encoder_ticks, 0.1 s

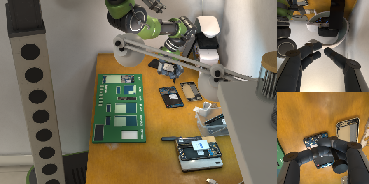R joints -28 17 53 20 -97 40, 436 -3 53, 11 -6 -99, 97 -23 12, 0, tips 0 4 125, 12 -2 128, -12 3 128. L joints -18 -31 128 -46 -57 -60, 438 165 302, 71 -29 -64, 35 94 -4, 4, tips 0 11 146, 12 -10 147, -12 -10 147. Torso joints 792. Base. Camera -116 -1398 1054, 23 78 -58, 96 -28 0
1727,2238,2654,2280,950,2500,0,0,4,125,12,-2,128,-12,3,128,1841,1692,3507,1526,1403,1360,4,0,11,146,12,-10,147,-12,-10,147,792,0,0,2048

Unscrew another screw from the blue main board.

1748,2197,2714,2421,1116,2855,0,0,18,112,12,-16,119,-12,-9,120,1840,1692,3507,1526,1403,1361,5,0,12,146,12,-11,147,-12,-10,146,792,0,0,2048
